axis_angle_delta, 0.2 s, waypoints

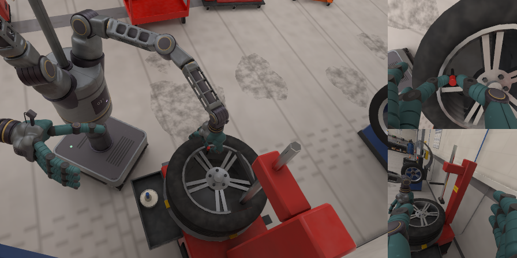R 544 -478 824, 96 24 -16, 28 -91 30, 202, tips 0 -119 232, 37 116 235, 0 116 235, -37 116 235. L 902 22 284, 1 1 -100, 93 -36 1, 15, tips 0 24 232, 37 -124 232, 0 -19 234, -37 -124 232. Camera 975 -725 1685, -13 50 -86, 91 40 10

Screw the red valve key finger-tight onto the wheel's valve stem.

right position: 0.0 -0.1 0.0; rotation: -0.04 -0.66 -0.75 0.1
left position: -0.3 -0.5 -0.1; rotation: -0.74 0.45 0.50 0.5; gripper: 0.1; thumb: 0.0 -0.5 -0.2; index: 0.0 0.0 0.0; middle: 0.0 0.6 -0.2
